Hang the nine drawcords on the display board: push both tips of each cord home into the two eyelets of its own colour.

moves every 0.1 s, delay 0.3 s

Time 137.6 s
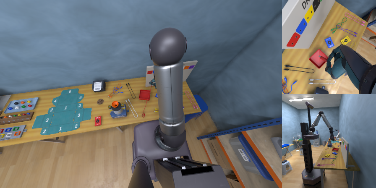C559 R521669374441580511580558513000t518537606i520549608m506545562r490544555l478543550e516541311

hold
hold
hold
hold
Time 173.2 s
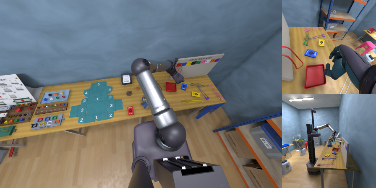C559 R587679395519595526582500442010t518529606i518565608m506543574r490540566l479539559e498588342

B516439501
B515444501
B513451501
B509462500
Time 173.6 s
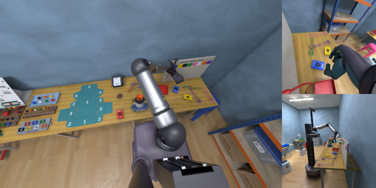C559 R586679395519595526582500442010t518529606i518565608m506543574r490540566l479539559e497588341

B506475500
B503488500
hold
hold
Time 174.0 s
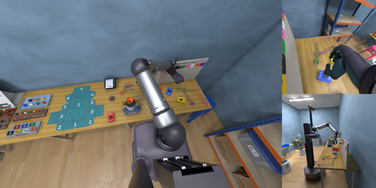C559 R586680395519595526582500442010t518529606i518565608m506543574r490540566l479539559e496588341

hold
hold
hold
R488502499499494501500
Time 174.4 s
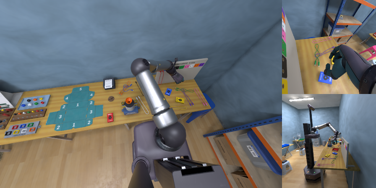C559 R586679395519595526582500442010t518529606i518565608m506543574r490540566l479539559e498588341

R474504499498488501500
R455506499497479502500
R443508500496473502500
R436509500495469502500
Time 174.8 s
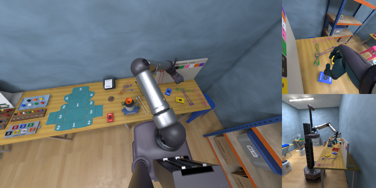C559 R583680395517595526584500446010t518529606i518565608m506543574r490540566l479539559e495587340

R433510500495467502500
R431511500495466501500
R431511500495466501500
R431511500494466500500
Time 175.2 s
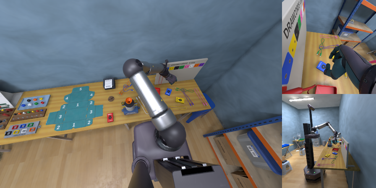C559 R564683396507596525597500474010t518529606i518565608m506543574r490540566l479539559e486582332

R431510500494466500500
R431510500494466500500
R431510500494465499500
R431511501495465498500
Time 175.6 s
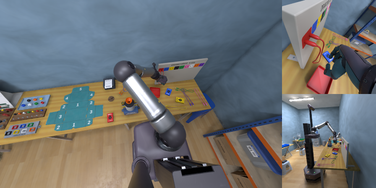C559 R542686396498598520599499511010t518529606i518565608m506543574r490540566l479539559e478579324

R430511501495465498500
R430511501495466498500
R430510501495466497500
R430512501496465497500
